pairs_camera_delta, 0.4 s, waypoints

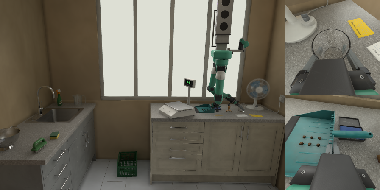R 884 176 2622, 1 40 92, 100 0 -1, 3. L 1270 174 2611, 76 64 -9, -30 23 -93, 74. Base. Camera 1729, 0 -97 -24

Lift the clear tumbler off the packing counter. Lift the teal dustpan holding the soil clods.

R: position x=-1 y=-42 z=-14 rotation rx=+1.3 ry=-0.4 rz=+1.2 grip=-3 | L: position x=-3 y=-35 z=-7 grip=-10 | base forward=+0 left=+0 turn_left=+0.0
